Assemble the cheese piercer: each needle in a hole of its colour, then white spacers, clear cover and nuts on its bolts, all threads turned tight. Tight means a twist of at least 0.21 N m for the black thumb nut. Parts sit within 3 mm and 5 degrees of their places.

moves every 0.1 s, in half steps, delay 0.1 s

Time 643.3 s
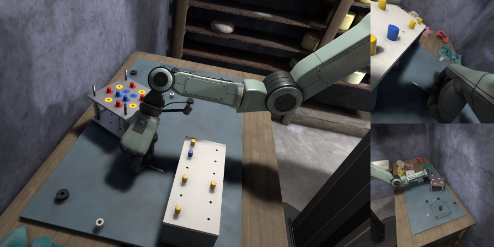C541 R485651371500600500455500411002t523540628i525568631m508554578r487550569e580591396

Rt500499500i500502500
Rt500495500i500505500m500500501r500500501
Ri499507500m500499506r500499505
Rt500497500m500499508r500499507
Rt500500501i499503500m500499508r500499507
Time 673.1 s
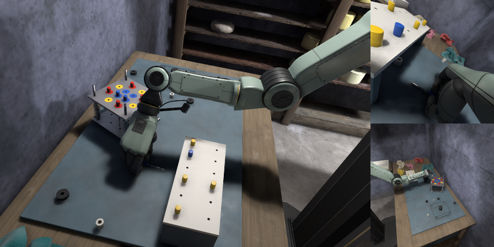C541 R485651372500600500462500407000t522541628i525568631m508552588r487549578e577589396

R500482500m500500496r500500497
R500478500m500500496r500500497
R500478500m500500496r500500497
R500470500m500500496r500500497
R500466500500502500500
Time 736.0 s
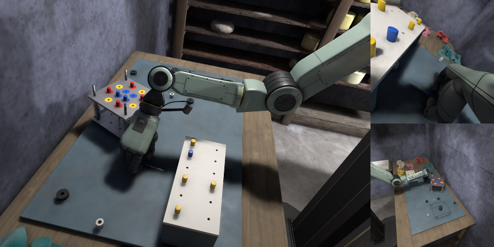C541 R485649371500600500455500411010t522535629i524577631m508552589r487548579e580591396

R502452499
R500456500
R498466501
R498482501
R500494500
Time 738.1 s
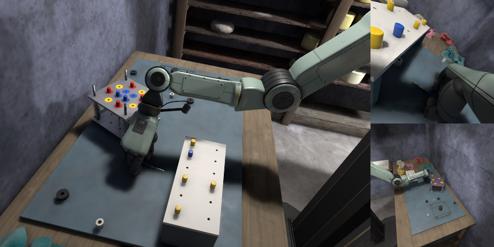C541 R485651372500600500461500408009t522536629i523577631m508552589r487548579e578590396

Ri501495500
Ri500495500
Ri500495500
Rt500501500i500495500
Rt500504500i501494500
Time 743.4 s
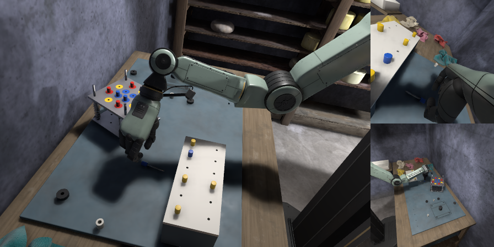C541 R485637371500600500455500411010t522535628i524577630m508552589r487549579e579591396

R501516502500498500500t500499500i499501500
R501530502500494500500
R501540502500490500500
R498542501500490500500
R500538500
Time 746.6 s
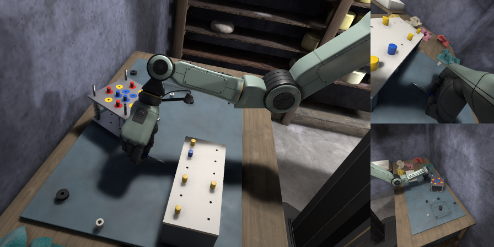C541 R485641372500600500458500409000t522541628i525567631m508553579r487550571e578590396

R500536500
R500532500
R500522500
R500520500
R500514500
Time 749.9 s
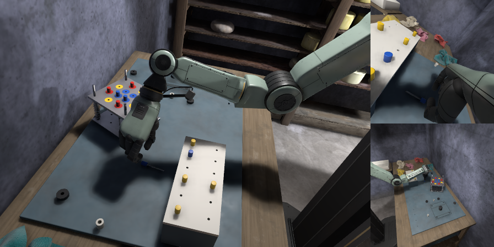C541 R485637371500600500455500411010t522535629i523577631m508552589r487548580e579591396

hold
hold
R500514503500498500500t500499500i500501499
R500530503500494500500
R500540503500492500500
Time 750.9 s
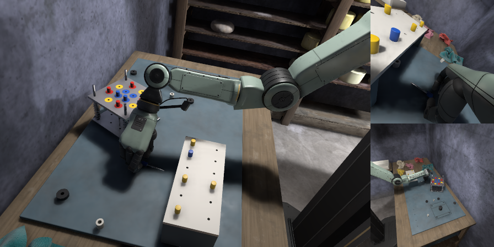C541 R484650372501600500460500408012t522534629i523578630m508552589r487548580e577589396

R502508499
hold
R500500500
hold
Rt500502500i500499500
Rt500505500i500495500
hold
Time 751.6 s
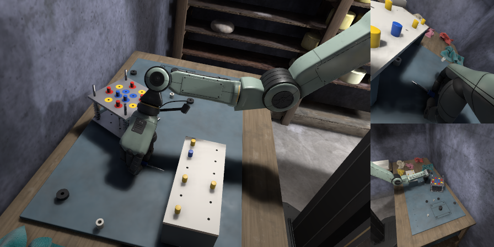C541 R485651372500600500460500408011t522535629i523578630m508552589r487548580e577589396

Ri500495500
Ri500495500
Rt500501500i500495500
Rt500502500i500495500
Rt500503500i500495500
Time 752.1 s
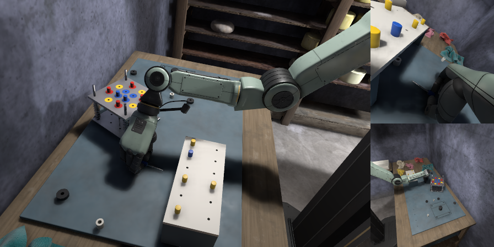C541 R484651372500600500460500408002t522540629i524570631m508552589r487548580e577589396

Rt501500500i500499500
Rt501502498i501498498m500500499r500500498
R500500500t501503498i501497498m500500496r500500496
R500492500t500505498i500496498
R500482500t500504499m500500496r500500496
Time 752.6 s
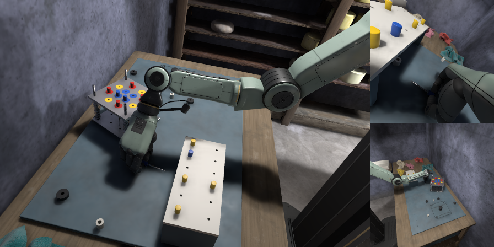C541 R484651372500600500460500408001t522541628i525568630m508553588r487548578e577589396

R500478500m500500496r500500497
R500476500m500500496r500500497
R500472500m500500496r500500497
R500468500500502500500
R502474499500506500500i501496499m500501497r500501498
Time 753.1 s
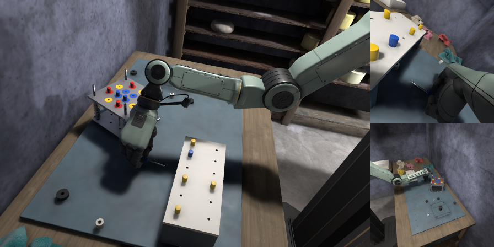C541 R484645372500600500460500408000t522541628i525567630m508553581r487548572e577589396

R505486496500508500500
R503512498500506500500
R502534499500504500500r499502499
R500534500
R500526500500502500500
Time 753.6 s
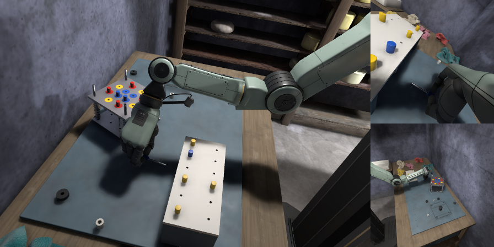C541 R485645372500600500455500411000t522541628i525567631m508554578r487550570e580591396

R500520500
R502518499
R500510500
hold
hold
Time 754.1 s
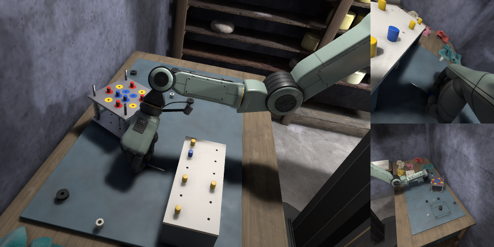C541 R485650371500600500455500411000t522541628i525567631m508554578r486551570e580591396

hold
Rt500502499i500498499
Rt500501500i500499500
Rt500499500i500501500
Rt500499500
Rt500499500i500501500
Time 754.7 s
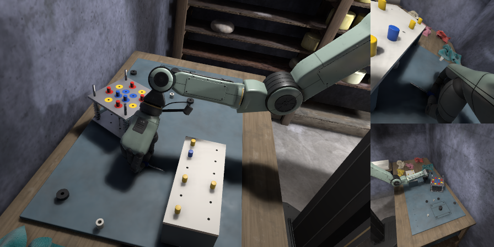C541 R485651372500600500455500411001t522541629i525568632m508554578r486551570e580592396

Rt500498500i500502500
Rt500495500i499505500m500500501
Rt500494500i499508499m500499506r500498505
Rt500496500m500500507r501498507
Rt501500500m500500507r501498507
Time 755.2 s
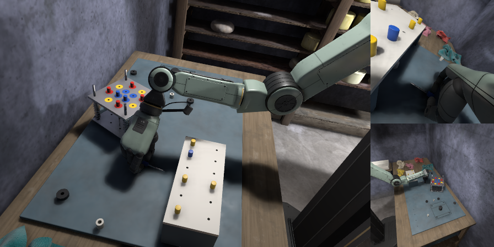C541 R485651372500600500455500411008t522536629i524573631m508553580r486550571e580592396

Rm500500505r500499505
Rt500501500m500499504
hold
Rr500500501
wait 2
R500492500
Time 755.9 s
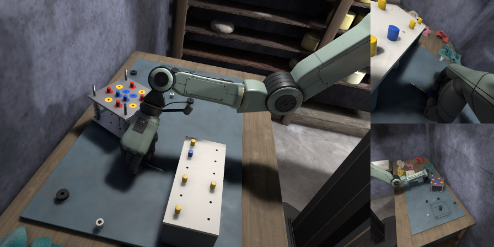C541 R485651372500600500455500411010t522535629i524577630m508552589r486548580e580592396

R500478500
R500464500
R500454500
R500454500
R500460500
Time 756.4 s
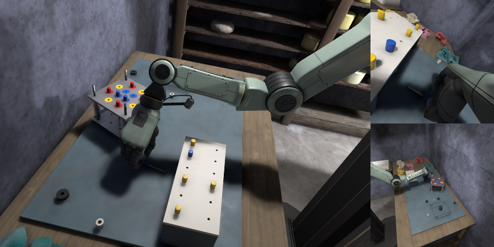C541 R485643372500600500455500411010t522535629i524577630m508552589r486548580e580592396

R500472500
hold
R500498500
hold
hold
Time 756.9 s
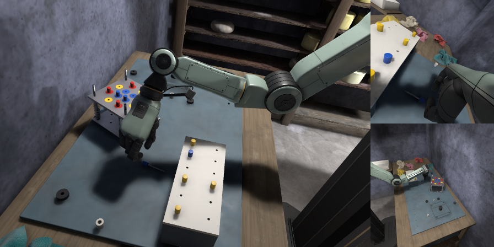C541 R485637372500600500455500411010t522535629i524577630m508552589r486548580e579591396

R501516502500498500500t500499500i499501500
R501532502500496500500
R503540500500494500500i500501500
R503540500500494500500
R503538500
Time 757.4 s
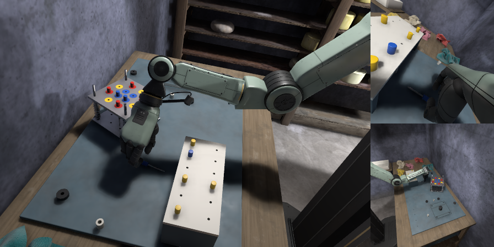C541 R485644372500600500458500409011t522535629i523578631m508552589r486548580e579591396

R501532502
R501524502
R500516500
R500508500
hold
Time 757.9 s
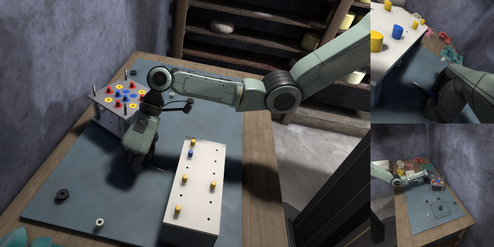C541 R485651372500600500458500409011t522535629i524578631m508552589r486548580e579591396

hold
hold
Rt500503500i500497500
Rt500505500i500495500
Ri500495500
Ri501495500
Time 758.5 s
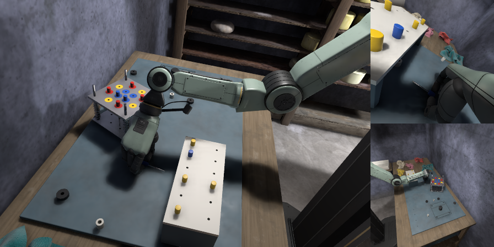C541 R486651372500600500458500409006t522538629i524574631m508552589r486548580e579591396

Ri501495500
Rt500501500i501495500
Rt500502500i500495500
Rt500504500i499500500
Rt500501499i500499499r500500499
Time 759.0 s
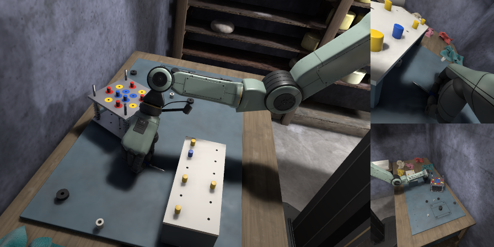C541 R486651372500600500458500409001t522540629i524568631m508552589r486548580e579591396

Rt501503498i501497498m500500497r500500497
R500496500t501502498m500500496r500500496
R500484500t501503498i501495498m500500496r500500496
R500476500t500503499m500500496r500500497
R500474500m500500496r500500497
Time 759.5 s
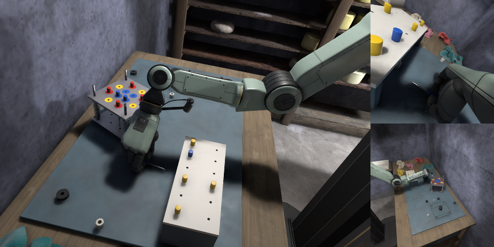C541 R486649372500600500458500409000t522541628i525567630m508552585r486548575e579591396

R499470498m500500496r500501497
R499462498500502500500
R499474498500504500500i500497499m500501497r500501497
R499506498499506498500
R498530497
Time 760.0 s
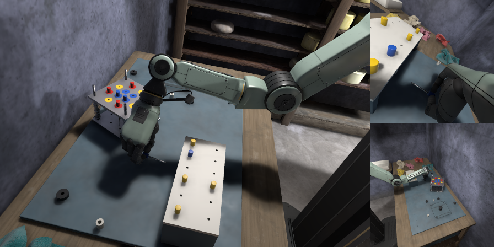C541 R485642372500600500456500410000t522541629i525567631m508553579r486549570e579591396

R499534498500502500500m500500499r500502499
R498530501
R500526500
R500516500
hold
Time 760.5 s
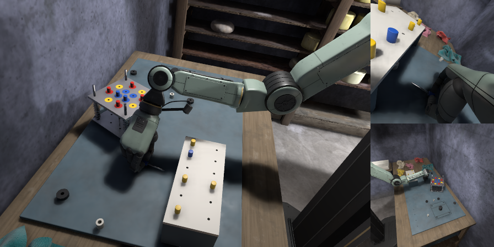C541 R485650371501600500455500411000t522541629i525567631m508553578r486551569e580591396

hold
R500500500
hold
Rt500502499i500498499
Rt499500500i500499500
Rt500499500i500501500
hold
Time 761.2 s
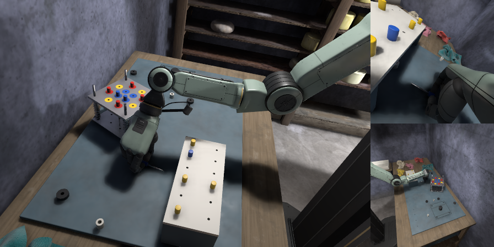C541 R485651371500600500455500411001t521540629i524567631m508553578r486551569e580591396

Rt501499500i500501500
Rt501498500i500502500
Rt500495500i499505500m500500501
Rt500495500i499508499m500499506r500498505
Rt500497500m500499508r500499506
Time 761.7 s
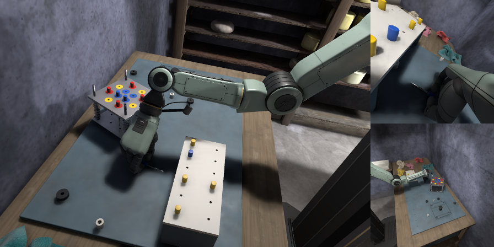C541 R485651371500600500455500411007t522536629i524572631m508553579r486551569e580591396

Rt500501500m500500507r500499507
Rt500501500m500500505r500499506
Rm500500504
Rr500499502
hold
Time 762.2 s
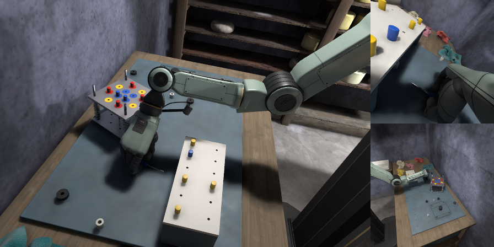C541 R485651371500600500455500411010t522535629i523577630m508552589r486549579e580591396

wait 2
R500492500
R500478500
R500464500
R501454502
R500454500
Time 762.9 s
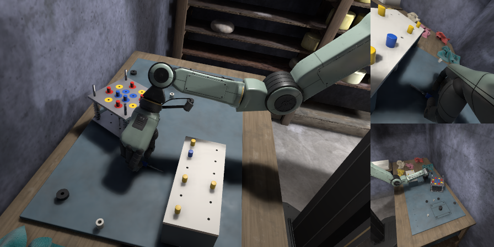C541 R485646371500600500455500411010t522535629i523577630m508552589r486548579e580591396

R500460500
R500472500
R500488500
hold
hold
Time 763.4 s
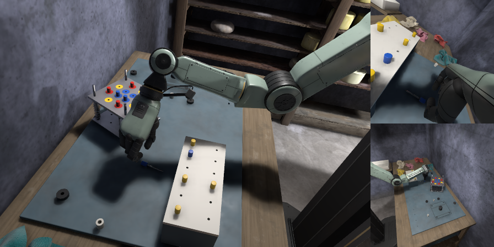C541 R485637371500600500455500411010t522535629i523577630m508552589r486548579e579591396

R498516501500498500500t500499500i500501500
R498532501500496500500
R498540501500496500500
R498540501500496500500
R500538500500496500500
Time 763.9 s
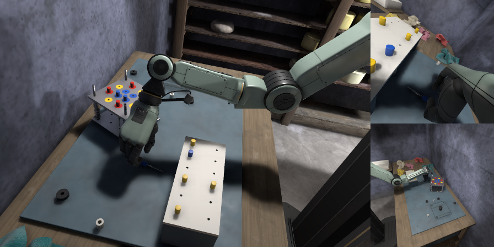C541 R485643372500600500457500410011t522535629i523578630m508552589r486548579e578590396

R500532500
R500524500
R500516500
R500508500
hold
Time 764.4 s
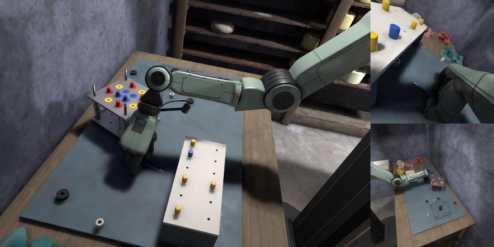C541 R485651372501600500459500409011t522535629i523578630m508552589r486548579e578590396

hold
Rt500502500i500499500
Rt500505500i500495500
hold
Ri500495500
Ri500495500
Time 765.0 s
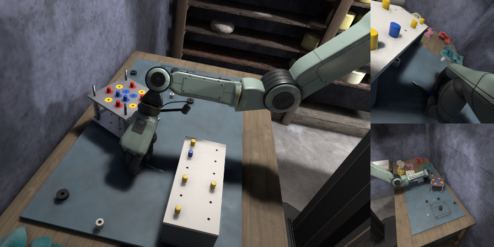C541 R485651372500600500459500409005t522539629i524574630m508552589r486548579e578590396

Rt500501500i500495500
Rt500502500i500495500
Rt500503500i500495500
Rt500500499i500499499
Rt501502498i501498498m500500498r500500498
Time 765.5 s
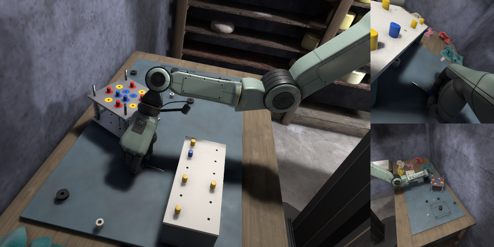C541 R485651372500600500459500409000t522540629i524568631m508552589r486548579e578590396

R501498502t501503498m500499496r500500496
R500490500t501504499i501497499
R500480500m500500496r500500497
R500474500m500500496r500500497
R500474500i500496498m500500496r500500497
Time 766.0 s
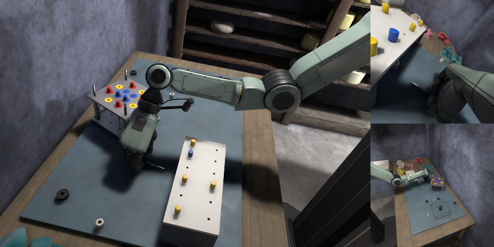C541 R485648372500600500458500409000t522541628i525568631m508552584r486548575e578590396

R500466500500502500500t500504499m500500496r500501497
R502464499r500501497
R502490499500504500500m500501498
R503520498500506500500m500501498r500501498
R502534499
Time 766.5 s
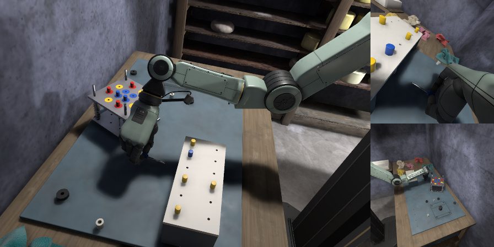C541 R485643372500600500456500410000t522541629i525568630m508552579r486550570e579591396

R500532500
R500526500
R500522500
R500512500
R500504500
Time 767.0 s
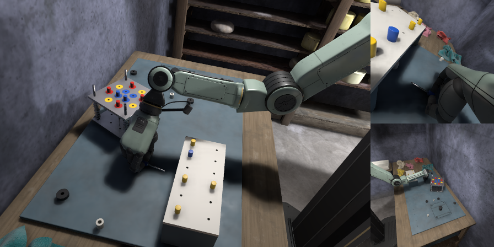C541 R485650371500600500455500411000t522541629i525568630m508553578r486550569e580591396

hold
hold
Rt501503499i501497499
Rt500501500i500499500
Rt500499500i500501500
hold
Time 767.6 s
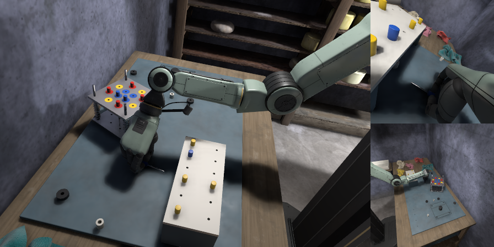C541 R485651371500600500455500411000t522541629i525568631m508553578r486550569e580591396

Ri500501499
Rt500499500
Rt500497500i499503500
Rt500494500i499508500m500500503r500499503
Ri499507500m500500507r500499506
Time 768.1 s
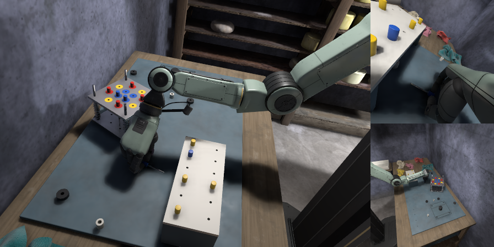C541 R485651371500600500455500411004t522538629i524571630m508553578r486550569e580591396

Rt500498500m500500507r500499507
Rm499500507r500499506
Rr500499504
Rm500500503
Rr500500501
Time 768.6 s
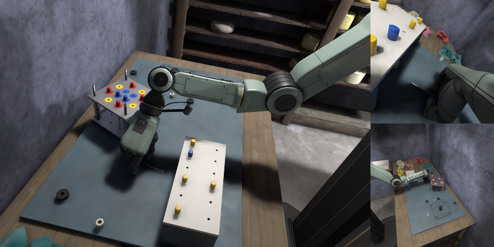C541 R485651371500600500455500411010t522535629i523577630m508552589r486548579e580591396

Rm500500501r500500501
hold
R500496500
R500484500
R500472500
R500460500
R500452500
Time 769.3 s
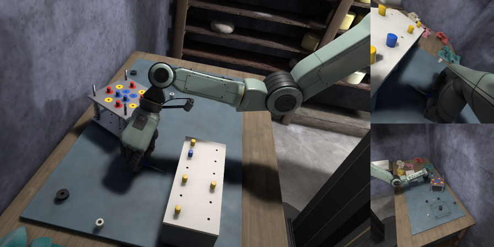C541 R485646371500600500455500411010t522535629i523577630m508552589r486548580e580591396

R500454500
R500466500
R500482500
hold
hold
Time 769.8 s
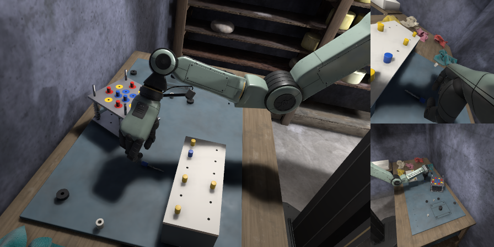C541 R485637371500600500455500411010t522535629i523577630m508552589r486548580e579591396

R500514500499496498500i500501500
R500530500499492498500
R500540500500490500500
R497542500500488500500
R497536500
